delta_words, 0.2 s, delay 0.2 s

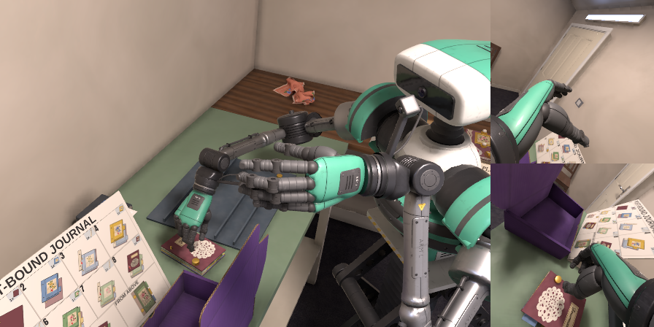R -75 874 917, 0 100 0, -47 0 -88, 19, tips 15 23 124, 15 70 126, 7 44 74, -10 40 66, -21 39 60. L 51 369 564, -89 11 44, 45 22 86, 96, tips 15 12 123, 21 -106 124, 4 -106 125, -13 -107 122, -28 -104 102. Base. Camera 979, 3 56 83, 100 -6 0

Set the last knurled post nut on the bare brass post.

R right 7 up 4 away 13 tipleft 2 close 1t500501500i501500500m500500500r500500499l500500500 L right 0
